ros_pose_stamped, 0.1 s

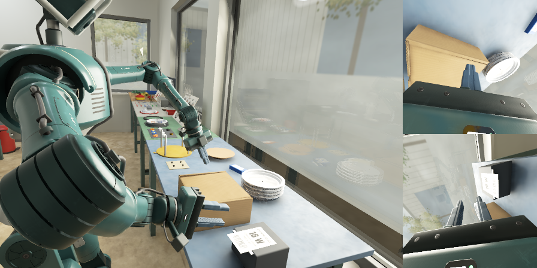R 417 -284 176, 97 5 -26, -25 -2 -97, 31. L 522 117 154, 38 -15 -91, 91 25 33, 0. Base. Camera 184 -757 527, 32 91 -26, 95 -32 6
right_pose: {position: {x: 0.4172, y: -0.2836, z: 0.1763}, orientation: {x: -0.575, y: 0.545, z: -0.421, w: 0.442}}
right_gripper: {position: 0.0307}
left_pose: {position: {x: 0.5222, y: 0.1166, z: 0.1544}, orientation: {x: 0.608, y: 0.766, z: 0.059, w: 0.199}}
left_gripper: {position: 0.0000}
base: {forward: 0.0000, left: 0.0000, turn_left: 0.000}

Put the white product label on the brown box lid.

right_pose: {position: {x: 0.4174, y: -0.2834, z: 0.1764}, orientation: {x: -0.575, y: 0.545, z: -0.421, w: 0.442}}
left_pose: {position: {x: 0.5325, y: 0.1123, z: 0.1553}, orientation: {x: 0.656, y: 0.740, z: 0.061, w: 0.134}}
left_gripper: {position: 0.0003}
